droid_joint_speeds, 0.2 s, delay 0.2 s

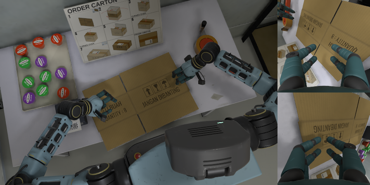R joints 17 52 -39 107 77 -73 -63, 392 -169 87, -5 49 -87, -8 87 49, 13, tips 19 -14 130, 19 15 131, -19 15 131, -19 -15 131. L joints 23 72 -52 120 92 -47 -28, 375 169 131, 9 -62 -78, -51 64 -57, 37, tips 19 27 131, 19 -26 131, -19 -26 131, -19 26 131. Torso joints 744. Base. Camera 96 128 1250, 24 -8 -97, -33 -94 0

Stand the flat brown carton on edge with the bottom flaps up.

[-0.04, -0.08, -0.06, -0.16, -0.06, 0.10, -0.11, 0.88, 0.000, 0.000, 0.000, 0.000, 0.000, 0.000, 0.000, 0.000, 0.000, 0.000, 0.000, 0.000, -0.18, -0.17, -0.04, -0.29, 0.13, 0.05, -0.81, 0.64, 0.000, 0.000, 0.000, 0.000, 0.000, 0.000, 0.000, 0.000, 0.000, 0.000, 0.000, 0.000, 0.000, 0.000, 0.000, 0.00]
